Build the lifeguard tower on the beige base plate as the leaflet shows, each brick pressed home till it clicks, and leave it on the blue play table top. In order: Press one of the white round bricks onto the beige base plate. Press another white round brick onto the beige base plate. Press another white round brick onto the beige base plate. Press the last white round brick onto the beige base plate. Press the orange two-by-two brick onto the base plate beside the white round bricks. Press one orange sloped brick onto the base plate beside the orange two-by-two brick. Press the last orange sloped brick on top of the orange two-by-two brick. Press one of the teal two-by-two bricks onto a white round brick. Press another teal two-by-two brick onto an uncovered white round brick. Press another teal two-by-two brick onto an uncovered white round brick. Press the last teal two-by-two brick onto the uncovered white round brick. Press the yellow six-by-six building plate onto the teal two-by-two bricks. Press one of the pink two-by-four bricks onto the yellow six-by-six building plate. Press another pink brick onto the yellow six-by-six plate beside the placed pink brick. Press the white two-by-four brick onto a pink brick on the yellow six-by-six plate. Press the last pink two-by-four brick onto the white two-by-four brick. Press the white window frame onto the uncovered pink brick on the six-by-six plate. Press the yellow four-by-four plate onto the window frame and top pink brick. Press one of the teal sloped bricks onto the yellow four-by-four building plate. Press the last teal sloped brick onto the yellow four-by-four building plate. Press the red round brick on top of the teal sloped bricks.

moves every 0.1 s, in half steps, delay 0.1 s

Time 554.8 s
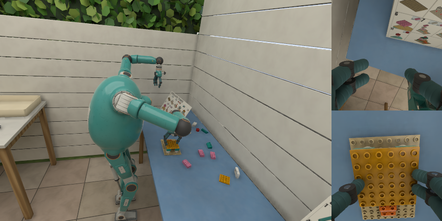C525 R527691518499600499402499482066t500460645i512543646m488543645e530615446 L491625660500600500551500414050t500534645i512467646m488467646e416571661

hold
hold
R500512500
R499498502t500516498m500486500
R501496503t500511499i500490500m500490500
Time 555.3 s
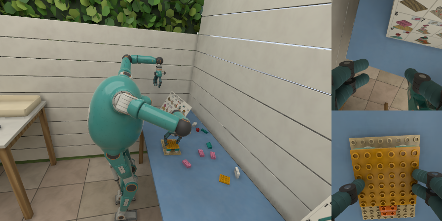C525 R527691518498600499402498482066t500460645i512543646m488543646e530615446 L491625660500600500551500414050t500534645i512467646m488467646e416571661

Rt500501500i500497500m500497500
R500498500t500494500i500503500m500502500
Rt500493500m500504500
hold
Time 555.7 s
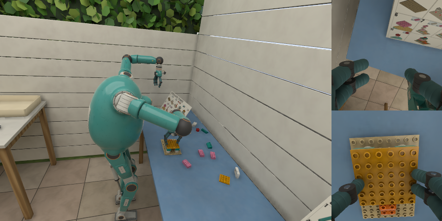C525 R528690519499600499402499482066t500459646i512543646m488542646e530614447 L491624660501600500551500414050t500534645i512467646m488467646e416571661

Rm500502500
Rt500499500
R498496499
R498466499500506500500
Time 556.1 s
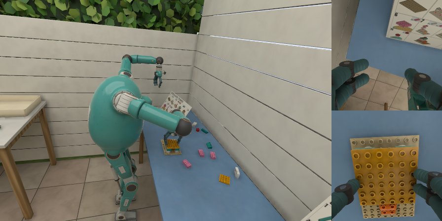C525 R528690518499600499402499482075t500453646i512545646m488546646e530614446 L491624660500600500551500414050t500534645i512467646m488467646e416571661

R504436493500516500500
R522430464500538500500
R543444432499562502500i500501500m500501500
R557464411499574502500
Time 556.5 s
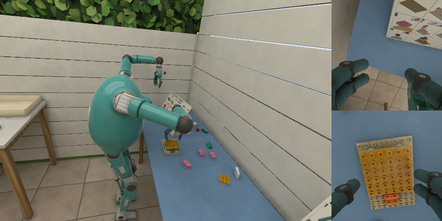C525 R530679516500600499400500496076t500453646i512546646m488546646e530608442 L491624660500600500551500414050t500534645i512467646m488467646e416571661

R562486402500574500500
R563504400498574499500
R561518404498572499500
R555538414500570500500
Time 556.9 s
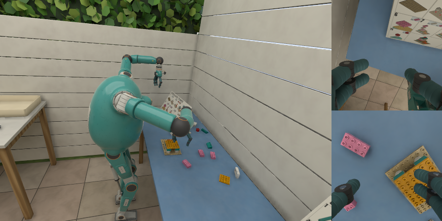C525 R542675495500600500413500549076t500453646i512546646m488547646e522602425 L491624660500600500551500414050t500534645i512467646m488467646e416571661

R547558425501566498500e476510468
R529570452501550498500
R514566478498530499500
R503540495498514499500
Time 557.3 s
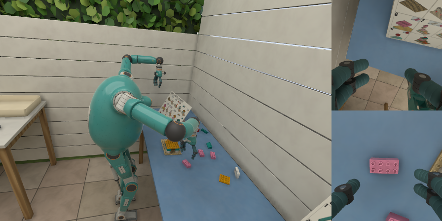C525 R552685480500600500445500583076t500453646i512546646m488547646e517604418 L491625660500600500551500414050t500534645i512467646m488467646e416572661

R500516500
hold
hold
R497528498502498501500
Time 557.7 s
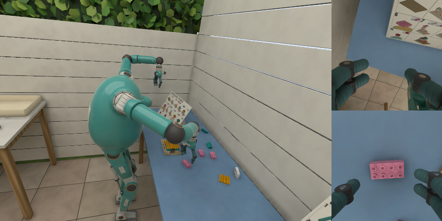C525 R552691479500600499450501587076t500453646i512546646m488547646e517607419 L491624660500600500551500414050t500534645i512467646m488467646e416571661

R497554498
R497558498
R500544500500498500500t500504500i500496500m500495500
R499526502i500495500
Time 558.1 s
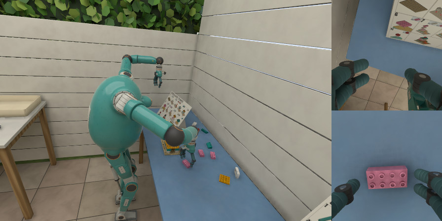C525 R552699479500600500449500586076t500453646i512546646m488547646e517612419 L491625660500600500551500414050t500534645i512467646m488467646e416571661

Rt500504500i500495500m500495500
Rt500504500i500495500m500495500
Rt500504500i500495500m500495500
R500502500t500505500i500495500m500495500
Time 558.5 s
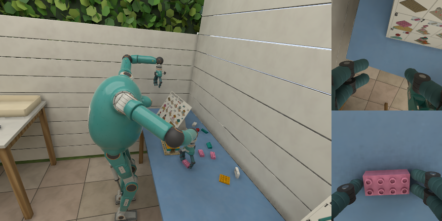C525 R552702479500600500449500586066t500457646i512541646m488541646e517614420 L491625660500600500551500414050t500534645i512467646m488467646e416571661

Rt500505500i500495500m500495500
Rt500501500i500499500m500499500
Rt500508499i500494500m500494500
Rt500516497i500488498m500489498
R500496500t500521495i500484497m500484497
R500470500500496500500
R498440503500486500500t500521495i500483497m500483497
